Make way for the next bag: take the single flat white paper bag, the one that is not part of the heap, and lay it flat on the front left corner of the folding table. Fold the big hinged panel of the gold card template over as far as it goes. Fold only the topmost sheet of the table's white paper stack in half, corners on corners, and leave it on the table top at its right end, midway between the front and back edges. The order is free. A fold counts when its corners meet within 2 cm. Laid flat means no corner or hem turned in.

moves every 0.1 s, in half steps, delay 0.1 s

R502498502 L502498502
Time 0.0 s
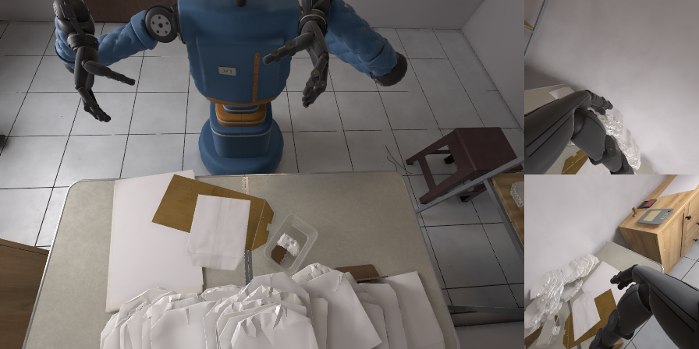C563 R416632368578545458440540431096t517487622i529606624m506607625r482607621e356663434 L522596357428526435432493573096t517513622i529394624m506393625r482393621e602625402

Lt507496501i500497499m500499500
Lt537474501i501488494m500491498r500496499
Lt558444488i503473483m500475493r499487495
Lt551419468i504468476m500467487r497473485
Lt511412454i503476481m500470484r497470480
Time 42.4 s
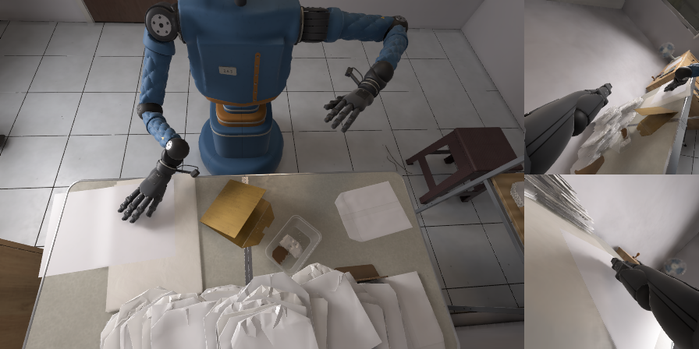C563 R423714324478593470442463427027t558603574i533643596m506650605r478644597e404704419 L569658373460577449548564560027t557397574i533359599m506347601r478356597e635646479

R474460483506518492500
R463468476508526487500
R460470473510530484500
R458468474508530487500e515464449
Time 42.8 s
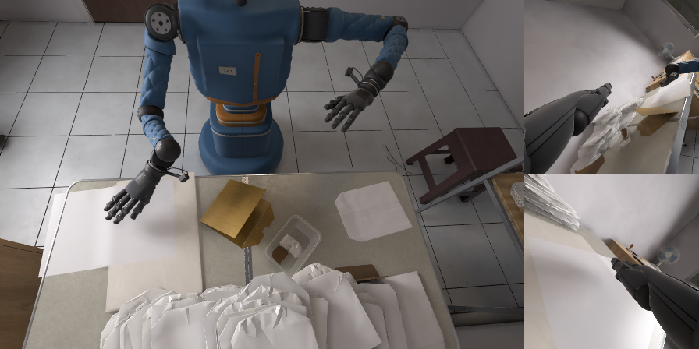C563 R416706320481596478429472436029t558603574i533643596m506653601r478644597e408701411 L569657373460577449548564560027t557397574i533359599m506347601r478356597e635646479

R459468475508528487500
R459470475508528485500
R460470475508528485500
R459470475508530487500
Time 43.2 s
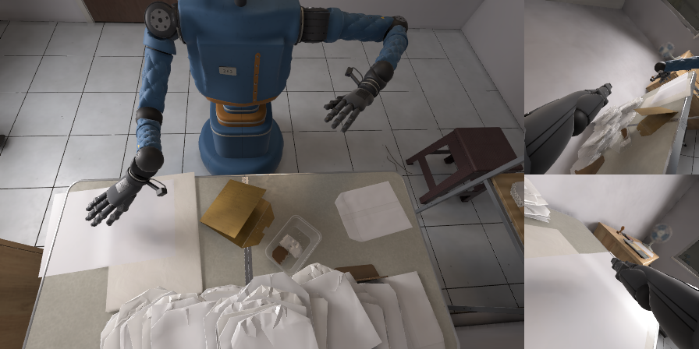C563 R407699314490599490412486454029t558603574i533643596m506653602r478644597e412690398 L569657373460577449548564560027t557397574i533359599m506347601r478356597e635647479

R459468475508530487500
R459468475508528487500
R459470475508528485500
R461472477508526487500
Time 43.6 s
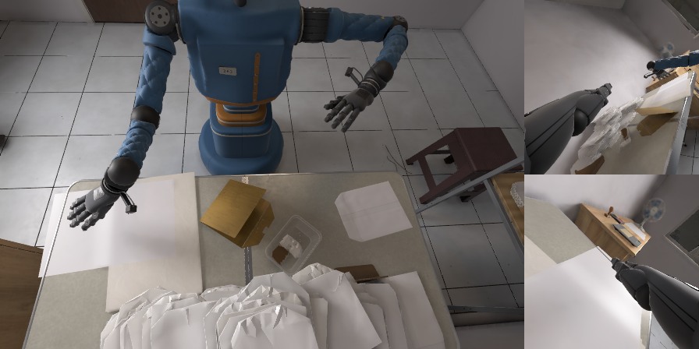C563 R399693309498600498404498472029t558603574i533643596m506653602r478644597e414680390 L569657373460577449548564560027t557397574i533359599m506347601r478356597e634647479

R475482489504516492500
R491492499
hold
hold
hold
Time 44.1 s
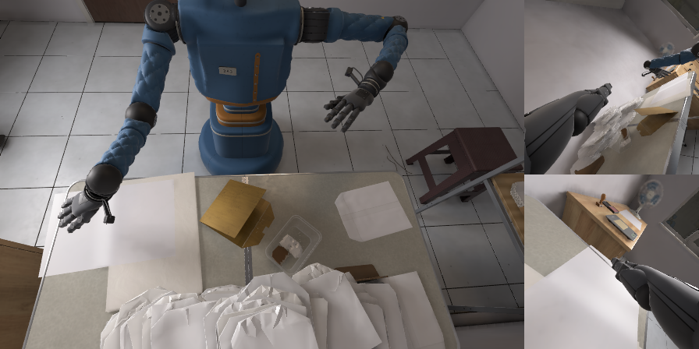C563 R395691306503600500402503482029t558603574i533643596m506653602r478644597e415670385 L569658373460577449548564560027t557397574i533359599m506347601r478356597e634647479

hold
R497498503
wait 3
Rt503498501i500498502
Rt519481511i499490510m500494506r500498503
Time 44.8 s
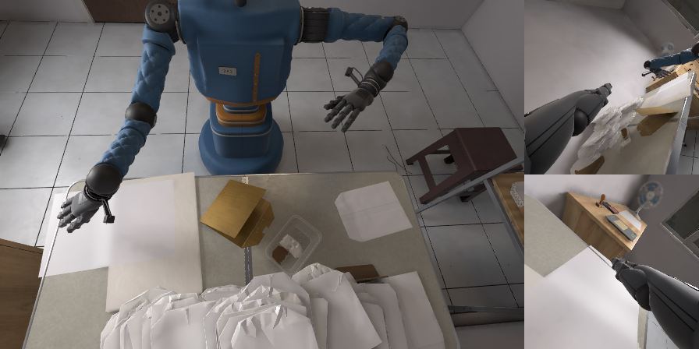C563 R395691306503600500402503482029t558603574i533643596m506653602r478644597e415670385 L569657373460577449548564560027t557397574i533359599m506347601r478356597e634647479

Rt521453530i497478520m500482515r501490510
Rt500425543i496470522m500464520r503476519
Rt457410539i497478515m500465515r503470519
Rt442427520i498483508m500476508r502479512
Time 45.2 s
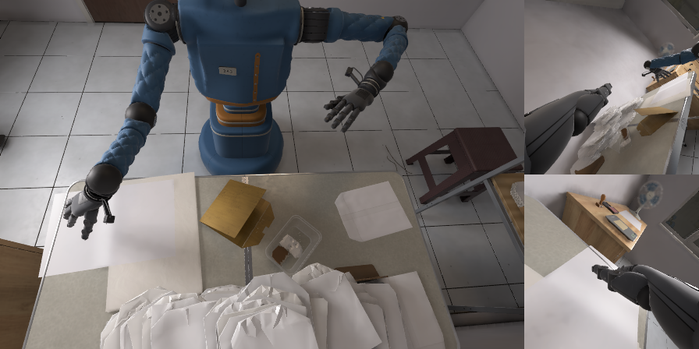C563 R395691306503600500402503482051t578561602i531623615m506634617r479633607e415670385 L569657373460577449548564560027t557397574i533359599m506347601r478356597e634647479

Rt458457504m500488503r501485506
Rt482481497
Rt490493498m500497500
hold
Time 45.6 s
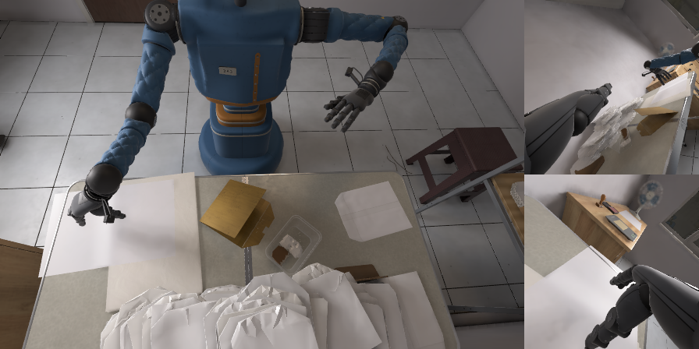C563 R395691306503600500402503482096t524489623i529602625m506608625r482608620e415670385 L569657373460577449548564560028t557397574i533359599m506347601r478356597e634647479

R499498503t495501500i500502499m500497499r500497500 Li500498497
R499504503t498505501i500499500m500498500
R499510503t500501500i500501500m500498500
R499512503500502500500t500503501i500502499m500497500r500497500
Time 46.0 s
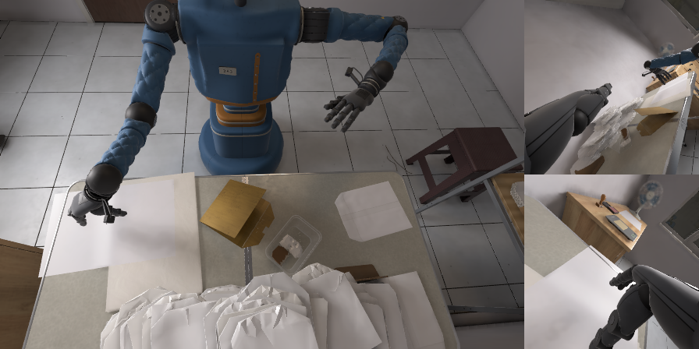C563 R395691306503600500402503482096t517489622i528600625m506605624r482605621e415671385 L569657373460577449548564560027t557397574i533359599m506347601r478356597e634647479

R499512503t500504501i500502499m500497500r500497500
R499512503t500506502m500499501r500495500
R501512502t500514503i500498501m500498501r500495500
R501512502t500503500i500501499m500495500r500495500
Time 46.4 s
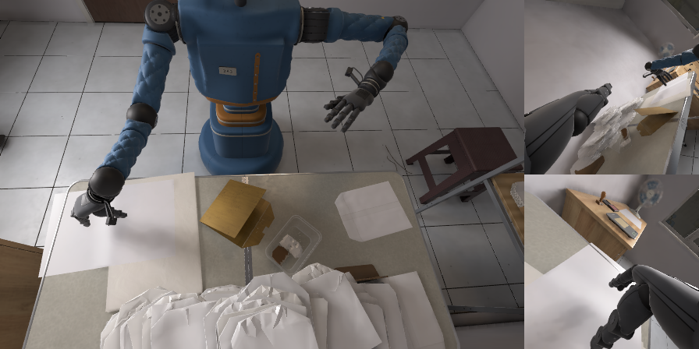C563 R395695306503600500402503483090t517494624i528597626m506603624r483601621e415672386 L569657373460577449548564560027t557397574i533359599m506347601r478356597e634647479

R499510503t500501499m500496499r500495500
R498510501500502500500i500501498m500496499
R498512501t500501499i500499499m500495500r500496500
R501512502t500503499i500497499m500494500r500496500
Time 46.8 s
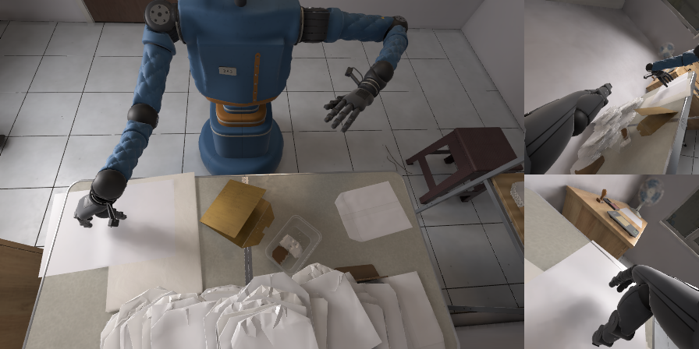C563 R395698306503600500401503484083t517498624i528597625m506598624r483595621e415673386 L569657373460577449548564560027t557397574i533359599m506347601r478356597e634647479

R501512502t500504500i500495500
R499512503t500506500
R499514503t500501500
R499514503
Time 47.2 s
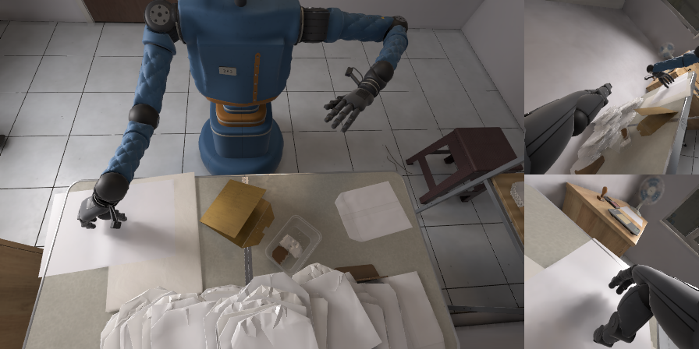C563 R395701306503600500401503484073t517503624i528592625m506592624r483591621e416674386 L569657373460577449548564560027t557397574i533359599m506347601r478356597e634647479

R501512502
R501506502
hold
hold
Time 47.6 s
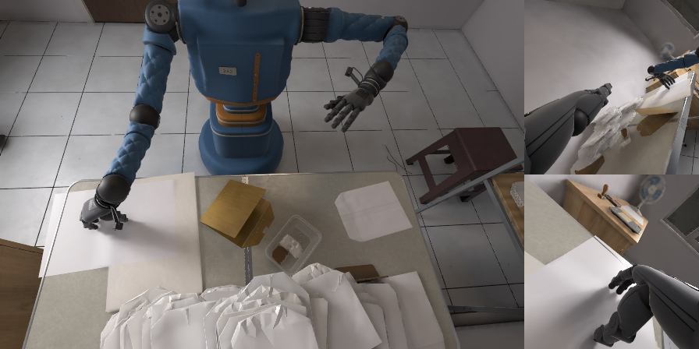C563 R395703306503600500401503484073t517503623i528592625m506592624r483591621e416675387 L569657373460576449548564560027t557397574i533359599m506347601r478356597e634647479

Rt500502500r500497500
Rt500507500i500497500m500498500r500495500
Rt500512500i500494500m500496500
Rt501516500i499492500m500495500r500497500
Rt501515500i499493500m500495500r500496500
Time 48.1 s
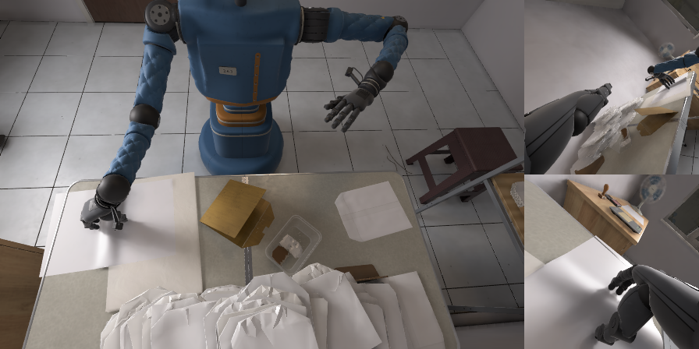C563 R395703306504600500401504484065t516507623i527587625m506590624r484587621e416675387 L569658373460577449548564560027t557397574i533359599m506347601r478356597e635647479

Rt501512500i500494500m500495500r500495500
Rt501507500m500495500r501494500
Rt500504500m500495500r501494500
Rt500502500i500498500r500495500
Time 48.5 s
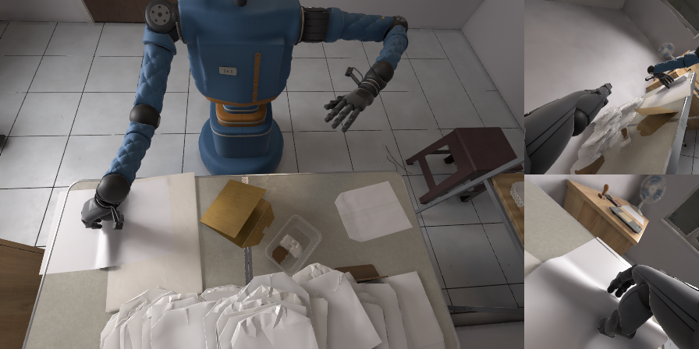C563 R395703306504600500401504484050t517516624i527581625m506584624r484581621e416675387 L569658373460576449548564560027t557397574i533359599m506347601r478356597e635647479

Ri500499500m500497500r500496500
Rr500497500
hold
Rt500501500r500498500
hold
Rt501500500r500501500
Rt500497500i500502500m500502500r500505501
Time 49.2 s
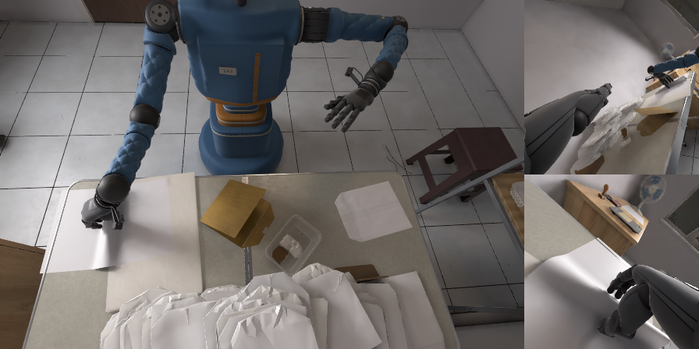C563 R395703306504600500401504484048t517516624i527580625m506580624r485575621e416675387 L569658373460577449548564560027t557397574i533359599m506347601r478356597e635647479

Rt500495500i500503500m500503500r499508500
Rt500495500i500503500r499507500
Rt500494500i500502500
hold
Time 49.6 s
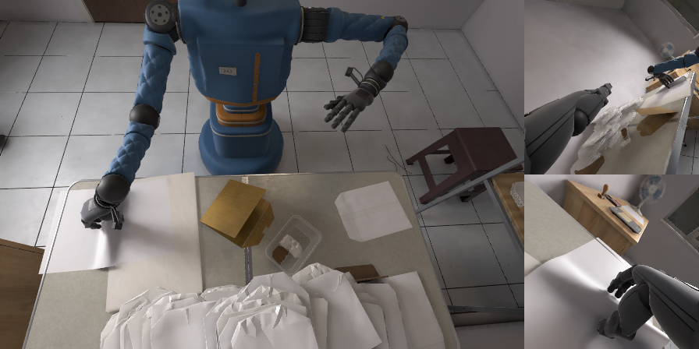C563 R395703306504600500401503484052t517514623i527582625m506583624r484582621e416675387 L569657373460577449548564560027t557397574i533359599m506347601r478356597e635647479

Rt500495500
Rt500499500i500498500m500499500r500498500
Rt500505500r501494500
Rt501511500i500496500m500498500
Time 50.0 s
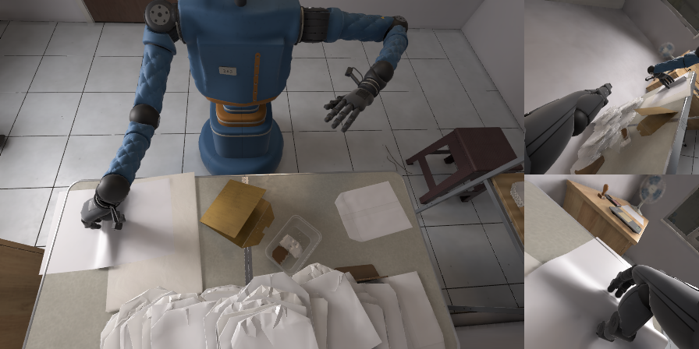C563 R395703306504600500401503484056t517510623i527582625m506583624r484582621e416675387 L569657373460577449548564560027t557397574i533359599m506347601r478356597e635647479

R499504504t501515499i500494500m500497500
Rt501515499i500494500m500496500r500498500
Rt501513498i500494499m500495499r500497500
Rt501510499i500494499m500494500r500495500
